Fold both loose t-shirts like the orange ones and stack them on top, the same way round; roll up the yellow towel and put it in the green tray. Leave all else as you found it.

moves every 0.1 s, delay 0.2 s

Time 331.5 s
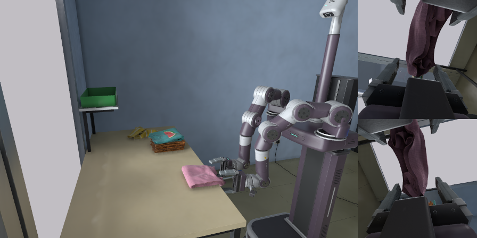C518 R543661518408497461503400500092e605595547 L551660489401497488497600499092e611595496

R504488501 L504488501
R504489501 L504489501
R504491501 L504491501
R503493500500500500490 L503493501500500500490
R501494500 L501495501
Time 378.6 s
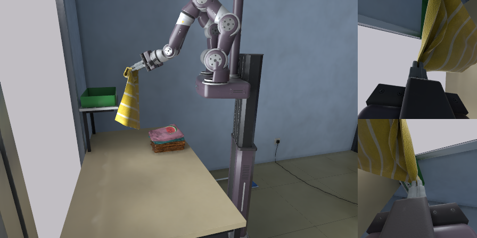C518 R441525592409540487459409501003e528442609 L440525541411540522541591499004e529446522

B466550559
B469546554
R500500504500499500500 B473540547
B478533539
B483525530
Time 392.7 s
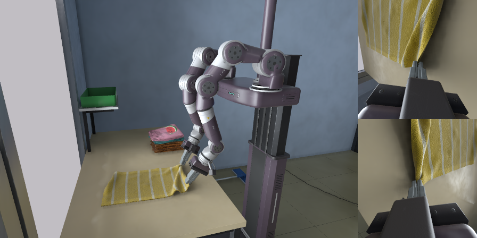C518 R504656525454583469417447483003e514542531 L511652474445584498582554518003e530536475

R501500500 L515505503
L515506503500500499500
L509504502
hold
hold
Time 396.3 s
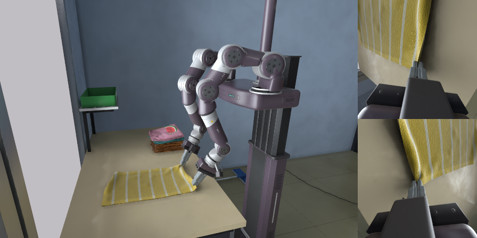C518 R504656525454583468417447483003e513542530 L518655475446584499583553518003e530541475

R515500504504501490500 L513490503501500489500
R513500504505501490500 L511491503501500489500
R510500503506502489500 L508493503501499488500
R507500502507502489500 L505495502501499488500
R504499501508502489500 L502497500500499487500
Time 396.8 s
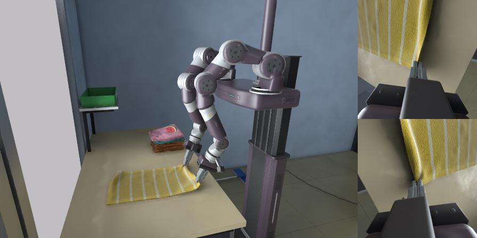C518 R509656526464590474411459481003e513539528 L523651476458591500589541518003e528533476

R502499500509501489500 L499498500500499487500
R501499501509501489500 L498498500500500487500
R500499501509501489500 L496498499500500486500
R500499501509501488500 L494498499500499486500
R500498500509501488500 L493499499500499486500
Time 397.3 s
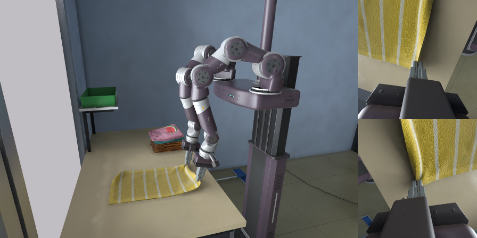C518 R511656526483598488404480480003e510532525 L523650476480598500596520520003e524525477

R500498500509500488500 L493499499500500487500
R500499501509500488500 L494499499500500487500
R500499501509500488500 L493501499500500486500
R500500501509499487500 L493503499501501484500
R500500501507499485500 L493505498502501484500
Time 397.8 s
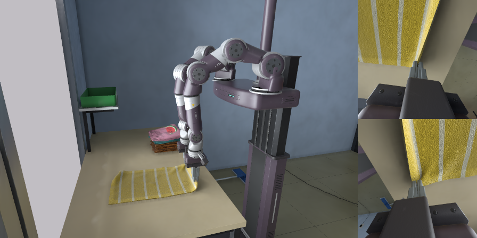C518 R511656526505600503402505480003e507528523 L520650476505600500598495521003e520523476

R499500501504500484500 L493506498503500484500
R499500500501501484500 L493507498504499485500
R499501500500501485500 L494507499504499487500
R500501501499501489500 L496506499504500491500
R500500501499501493500 L498505499503500494500
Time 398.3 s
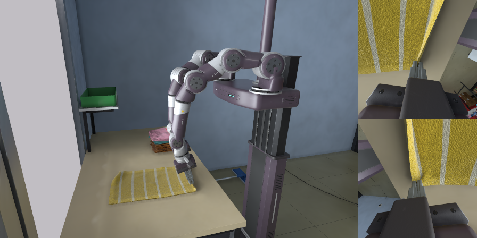C518 R510656526534593512409536481003e503535527 L515653475536593505591464519003e518536473

hold
L501500500500500499500
hold
hold
R500499501500500500510 L500500500
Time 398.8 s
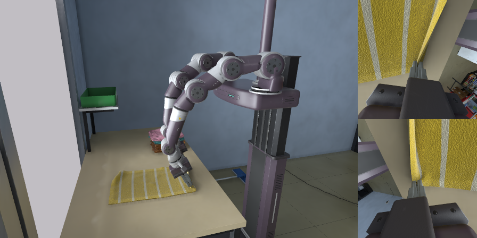C518 R509656526542590511412543481003e502537529 L514655475543590508588456518003e518541472

L499500500
L498499499
R500499500501500500507 L499499500
L500500500
R500498500 L499500500
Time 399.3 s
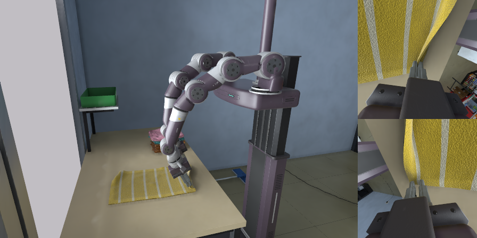C518 R509656526542590511412543482013e502537529 L512655475543590508588456518003e519541472

R500495499500500502500
R500491499500499505503 L499499500
R501487499500499508500 L500500500
R501484498501499510500 L500500500
R501484498502499511500 L500500500
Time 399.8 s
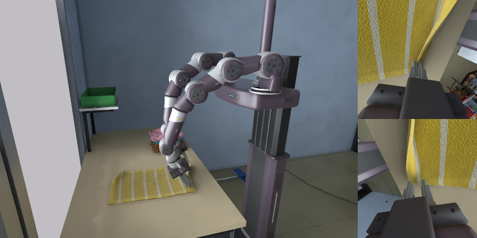C518 R509654526539591512411541481023e502534528 L512655474543590508588456518003e519542472

R501487498501499512503
R502491497498499511500
R505494496496500510500
R508496496494500511500
R511497495493500511503
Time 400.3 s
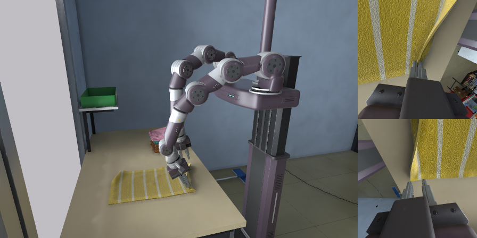C518 R509647524519597513404521480026e505522522 L511656474543590508588456518003e519543472

R513497494492501511500
R515497494490501511500
R517498493488499511500e513504490
R517499493489499510500
R511499496493500507500
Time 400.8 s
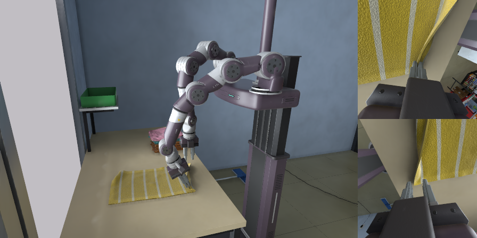C518 R514646521498600499402498480029e512519518 L511656474543590508588456518003e519543472

hold
R502500501499500500500
R501500501
hold
R500500501500500500503
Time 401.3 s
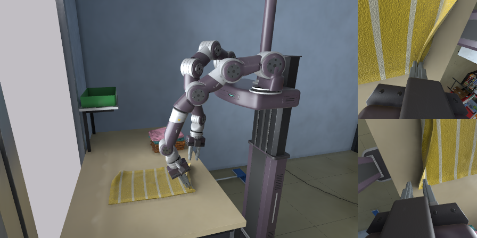C518 R519646519488599489403486480029e516521515 L511656474543590508588456518003e519543472

R496505501500500501500
R492510501
R492511502499500501500
R494511502
R496512500
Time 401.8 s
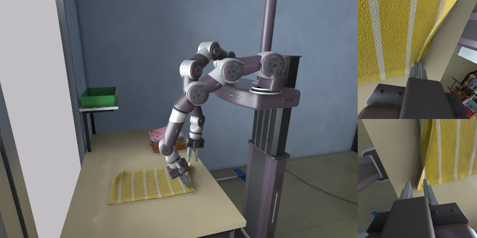C518 R517648519487599488403485480032e515523516 L511656474543590508588456518003e519543472

R499513500
R499510500
R499507500500500501492
R499504500501500500500
R497500500501500500493
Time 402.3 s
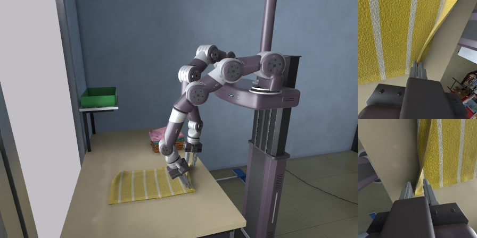C518 R515655520487598488403485480032e514530518 L511656474543590508588456518003e519543472

R496498500501500499500
R496498499502500498493
R496498499502500498500
R497498499502500498495
R498498500
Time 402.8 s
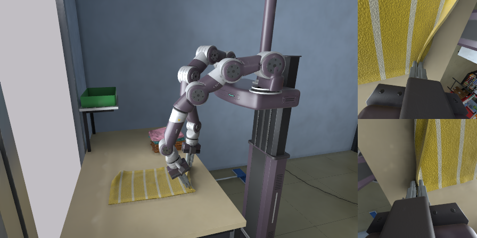C518 R513656519488599490403487480009e513530518 L511656474543590508588456518003e519543472

R499499500501500499500
hold
R500499500
R500499500500500500490
hold
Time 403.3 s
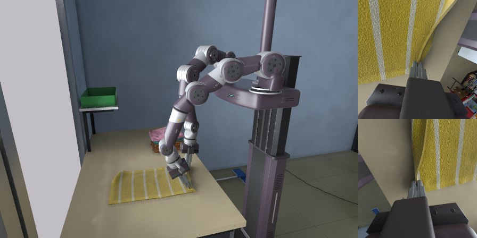C518 R511655519491599492403490480003e512529518 L511656474543590508588456518003e519543472

hold
hold
R495495499504500496500 L499497500499500501500
R490491498508501492500 L497495499499500503500
R487490497509501490500 L496495499499500503500
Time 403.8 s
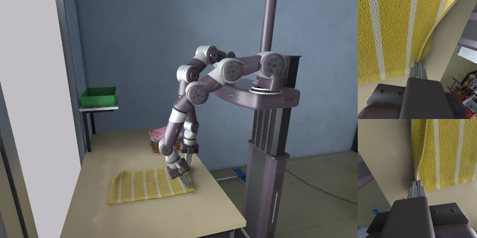C518 R511655519492599493403491479003e512529518 L511656474543590508588456518003e519543472

R487491497508500490500 L496496499499500502500
R487493497508499491500 L496497500499500502500
R488496498507499491500 L496497500499500503500
R489499498506500492500 L496498499
R488501497505500492500 L495499499499500502500
